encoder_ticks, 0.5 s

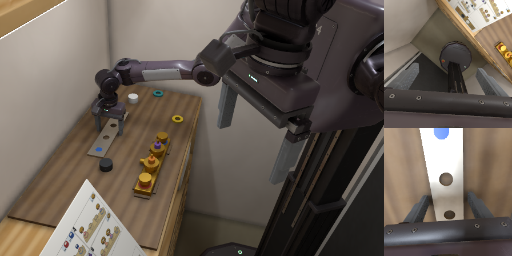R joints 17 21 23 54 -45 -73 -47, 472 -470 27, 0 0 -100, 89 -46 0, 74. L joints 166 48 -132 126 -83 48 164, 354 229 532, 0 0 -100, 19 -98 0, 110. Torso joints 936. Base. Camera 564 512 809, -31 -73 -61, -94 31 11
2237,2289,2312,2663,1536,1215,1509,74,3938,2589,546,3481,1106,2597,3914,110,936,0,0,2048

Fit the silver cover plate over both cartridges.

2238,2289,2309,2659,1542,1216,1511,52,3938,2590,546,3481,1106,2597,3914,110,936,0,0,2048
